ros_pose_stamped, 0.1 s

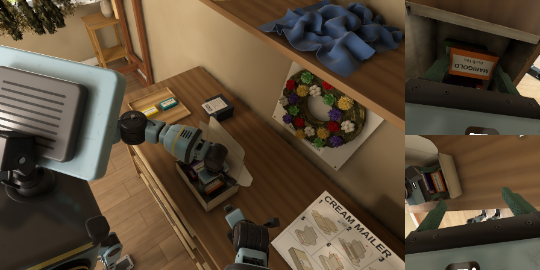R 503 -271 172, 27 36 -89, -1 -93 -37, 110. L 562 -63 51, 0 2 -100, -100 1 0, 83. Base. Camera 251 -404 946, 37 50 -78, 82 -57 3
right_pose: {position: {x: 0.5032, y: -0.2706, z: 0.1718}, orientation: {x: -0.973, y: 0.030, z: -0.132, w: 0.188}}
right_gripper: {position: 0.1098}
left_pose: {position: {x: 0.5623, y: -0.0631, z: 0.0506}, orientation: {x: -0.704, y: 0.710, z: 0.007, w: 0.005}}
left_gripper: {position: 0.0831}
base: {forward: 0.0000, left: 0.0000, turn_left: 0.000}

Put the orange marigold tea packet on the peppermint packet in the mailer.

right_pose: {position: {x: 0.5031, y: -0.2708, z: 0.1720}, orientation: {x: -0.973, y: 0.030, z: -0.133, w: 0.188}}
left_pose: {position: {x: 0.5622, y: -0.0633, z: 0.0506}, orientation: {x: -0.704, y: 0.710, z: 0.007, w: 0.005}}
left_gripper: {position: 0.0971}
base: {forward: 0.0000, left: 0.0001, turn_left: 0.000}
